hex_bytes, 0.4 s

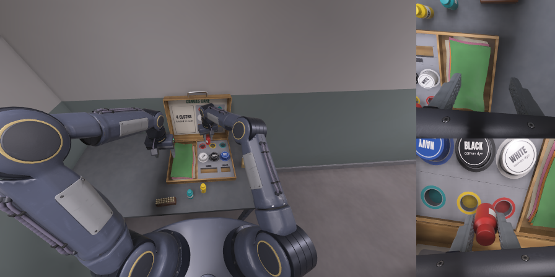R 0 675 586, 0 100 0, -95 0 -32, 31. L -202 548 375, -1 100 0, -100 -1 -5, 69. Base. Head -3 49. Camera 780, 0 75 66, 100 0 0

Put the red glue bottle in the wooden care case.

7859528C9800800800C1C800800800800800800604800800800800800
